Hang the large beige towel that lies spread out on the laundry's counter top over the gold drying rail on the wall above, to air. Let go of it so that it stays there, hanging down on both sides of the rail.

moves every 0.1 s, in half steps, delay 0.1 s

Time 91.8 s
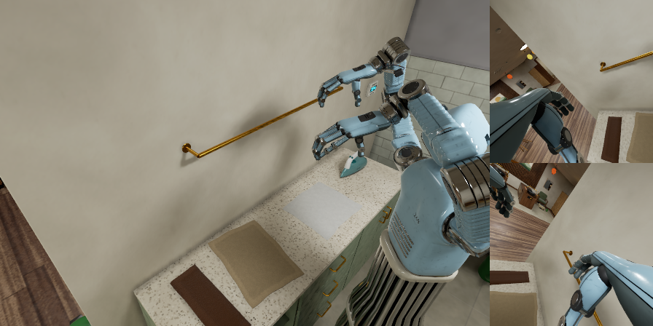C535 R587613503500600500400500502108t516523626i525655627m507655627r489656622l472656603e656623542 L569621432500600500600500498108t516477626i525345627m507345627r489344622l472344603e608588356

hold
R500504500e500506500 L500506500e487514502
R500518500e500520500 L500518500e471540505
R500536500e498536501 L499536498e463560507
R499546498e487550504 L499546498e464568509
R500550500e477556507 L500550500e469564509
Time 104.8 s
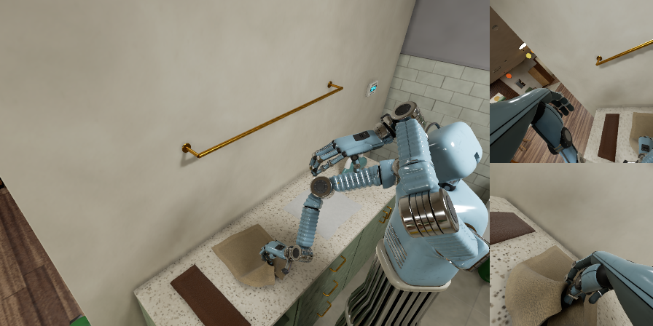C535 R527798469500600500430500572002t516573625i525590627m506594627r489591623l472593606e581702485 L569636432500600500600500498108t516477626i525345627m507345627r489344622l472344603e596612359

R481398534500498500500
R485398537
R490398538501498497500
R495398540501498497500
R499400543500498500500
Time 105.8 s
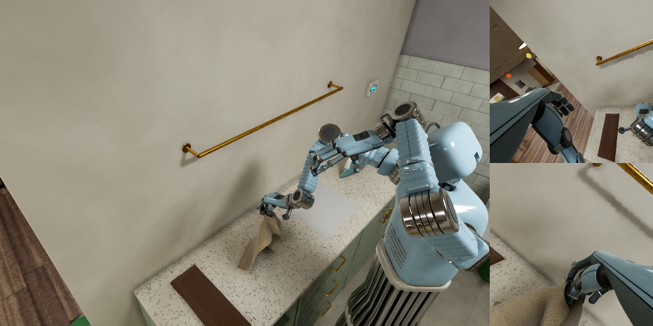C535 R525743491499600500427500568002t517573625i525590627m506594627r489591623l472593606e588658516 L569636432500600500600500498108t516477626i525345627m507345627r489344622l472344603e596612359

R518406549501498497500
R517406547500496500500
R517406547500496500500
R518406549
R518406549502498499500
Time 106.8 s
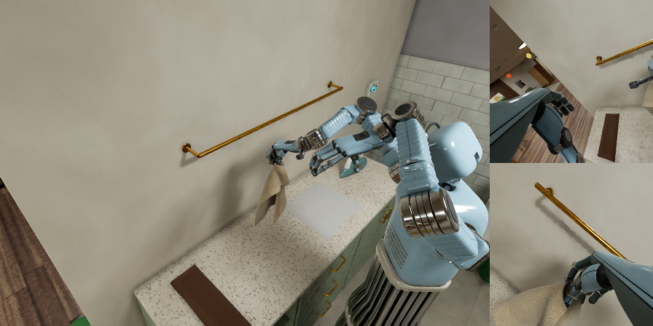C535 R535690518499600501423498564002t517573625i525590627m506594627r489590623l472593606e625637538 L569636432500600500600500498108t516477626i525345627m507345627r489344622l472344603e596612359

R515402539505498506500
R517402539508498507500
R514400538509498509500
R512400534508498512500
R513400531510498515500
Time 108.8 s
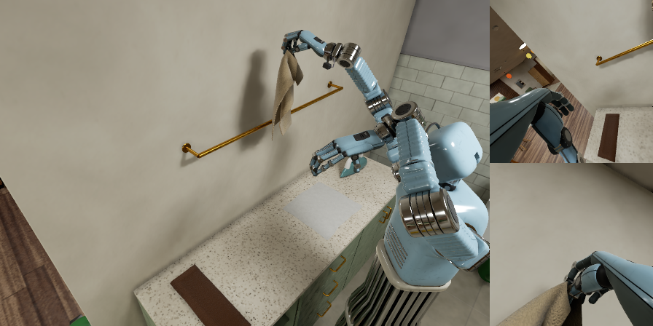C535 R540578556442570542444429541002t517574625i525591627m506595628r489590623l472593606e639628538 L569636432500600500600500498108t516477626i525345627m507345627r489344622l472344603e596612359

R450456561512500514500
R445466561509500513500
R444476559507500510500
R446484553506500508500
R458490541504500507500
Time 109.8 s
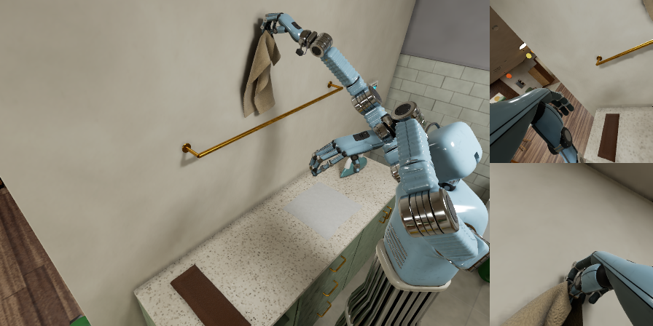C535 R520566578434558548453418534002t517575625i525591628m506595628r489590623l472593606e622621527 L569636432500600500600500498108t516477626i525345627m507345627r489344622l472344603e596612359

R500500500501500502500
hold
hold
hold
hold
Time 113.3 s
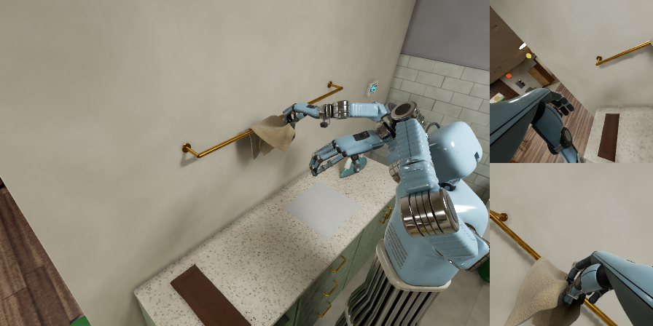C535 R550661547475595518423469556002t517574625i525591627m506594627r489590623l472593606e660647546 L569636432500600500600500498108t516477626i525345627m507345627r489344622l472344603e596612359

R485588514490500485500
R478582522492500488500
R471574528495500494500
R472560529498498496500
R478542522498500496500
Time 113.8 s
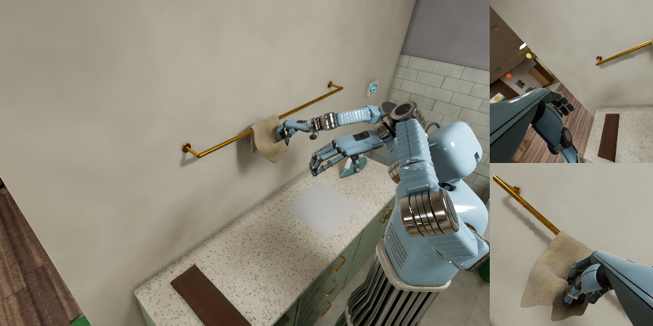C535 R545684552485598511420482558002t517574625i525591627m506594627r489591623l472593606e657647546 L569636432500600500600500498108t516477626i525345627m507345627r489344622l472344603e596612359

R487524513
R494508505
hold
hold
hold
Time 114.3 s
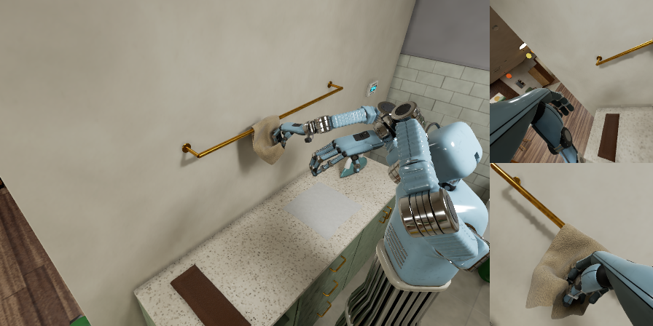C535 R542689555486599510420483558002t517574625i525591627m506594627r489591623l472593606e654646546 L569636432500600500600500498108t516477626i525345627m507345627r489344622l472344603e596612359

hold
hold
R504500496t500511497i498494498m500498499r500503501l500503503
R511498490500498500500t499489504i502518506m501519505r500516505l497524511
R520484481t499462504i502545505m501544502r500551504l497549506
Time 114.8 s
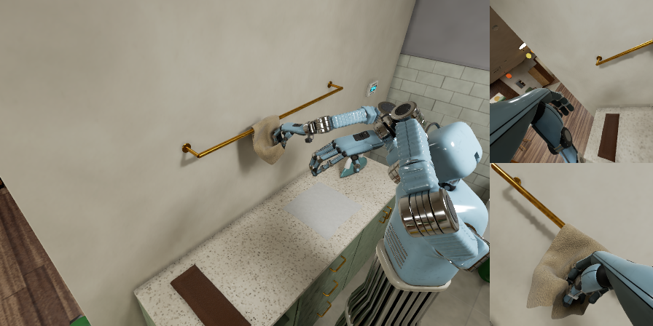C535 R543689554486599510420483558003t517574625i524591627m506595627r489592623l472595608e654646546 L569636432500600500600500498108t516477626i525345627m507345627r489344622l472344603e596612359

R529468472t500450501i501551502m500552501r500559499l500555493
R539452461498500501500t500458498i500545495m500536498l499537487
R545440451t500479497i498526494m499522497r500521494l504513492
R549436447t500491498m500511497r500507497l502504497e521514501
R549436447m500507498l503502498
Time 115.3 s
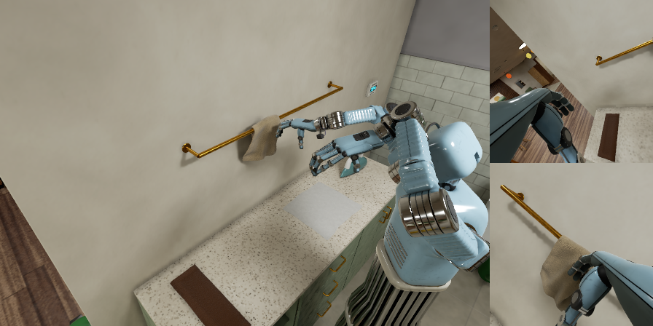C535 R553677545485598510420482558108t516524627i526653628m506651629r489654623l471654605e661647545 L569636432500600500600500498108t516477626i525345627m507345627r489344622l472344603e596612359

R547438450
R543444456
R534456465
R522470476
R509484487
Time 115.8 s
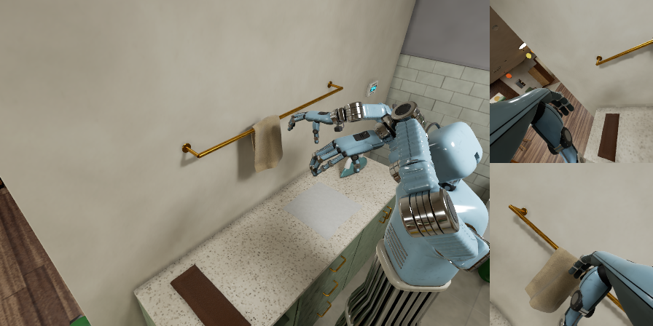C535 R564663533485598510420482558108t516522627i525655628m507655628r489656622l472656603e663649545 L569636432500600500600500498108t516477626i525345627m507345627r489344622l472344603e596612359

hold
R500500500
hold
hold
hold
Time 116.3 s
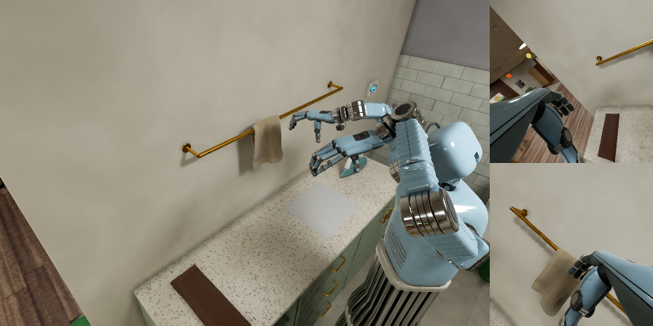C535 R565662532486599510420483558108t516522627i525655628m507655628r489656622l472656603e662648545 L569636432500600500600500498108t516477626i525345627m507345627r489344622l472344603e596612359

hold
hold
hold
hold
hold
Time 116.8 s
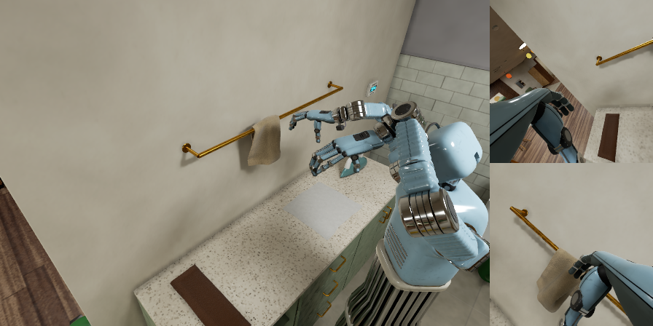C535 R565662532486599510420483558108t516522627i525655628m507655628r489656622l472656603e662648545 L569636432500600500600500498108t516477626i525345627m507345627r489344622l472344603e596612359

hold
hold
hold
hold
hold
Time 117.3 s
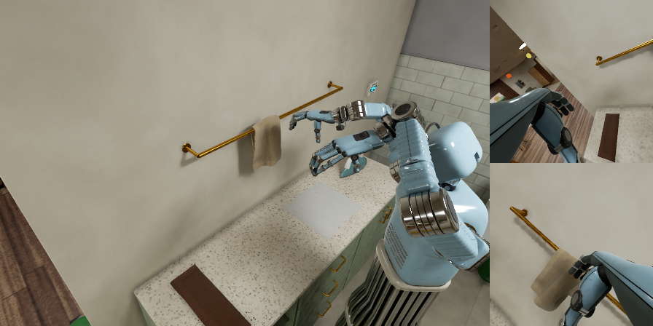C535 R565662532486599510420483558108t516522627i525655628m507655628r489656622l472656603e662648545 L569636432500600500600500498108t516477626i525345627m507345627r489344622l472344603e596612359

hold
hold
hold
hold
hold
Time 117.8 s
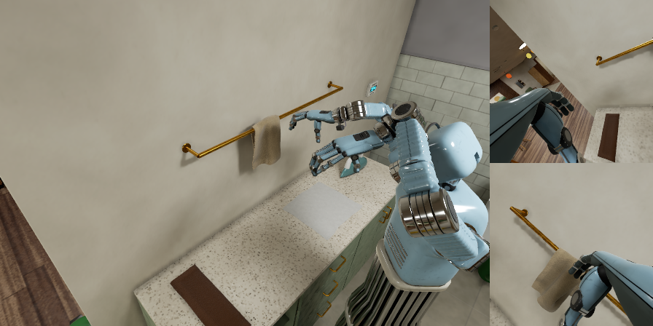C535 R565662532486599510420483558108t516522627i525655628m507655628r489656622l472656603e662648545 L569636432500600500600500498108t516477626i525345627m507345627r489344622l472344603e596612359

hold
hold
hold
hold
hold
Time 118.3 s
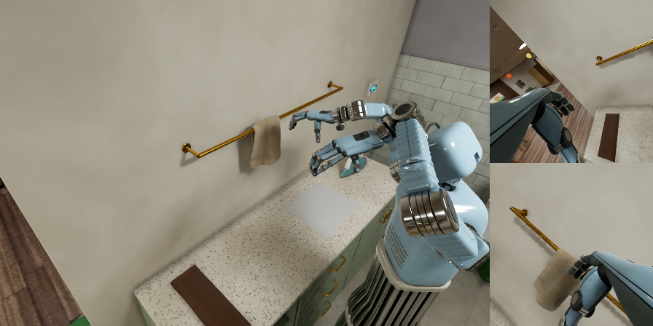C535 R565662532486599510420483558108t516522627i525655628m507655628r489656622l472656603e662648545 L569636432500600500600500498108t516477626i525345627m507345627r489344622l472344603e596612359

hold
hold
hold
hold
hold
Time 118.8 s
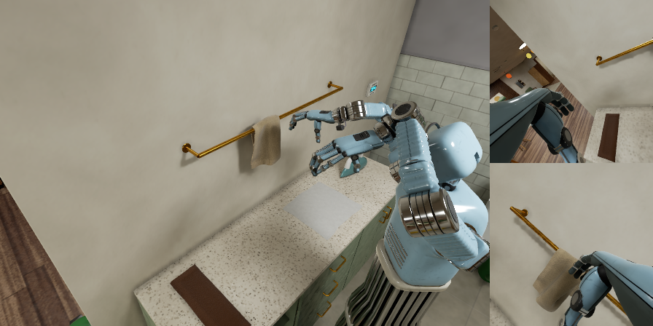C535 R565662532486599510420483558108t516522627i525655628m507655628r489656622l472656603e662648545 L569636432500600500600500498108t516477626i525345627m507345627r489344622l472344603e596612359

hold
hold
hold
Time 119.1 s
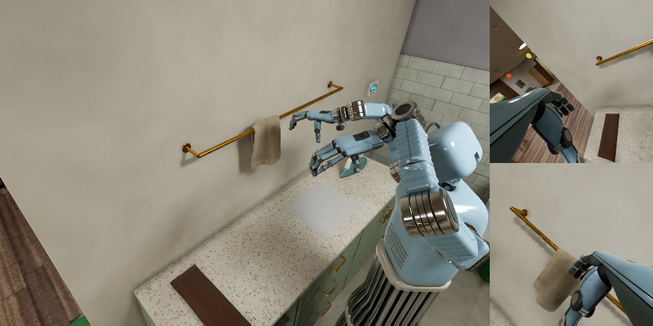C535 R565662532486599510420483558108t516522627i525655628m507655628r489656622l472656603e662648545 L569636432500600500600500498108t516477626i525345627m507345627r489344622l472344603e596612359

hold
hold
hold
hold
hold
hold
hold
hold
hold
hold
hold
Rt500501500
done
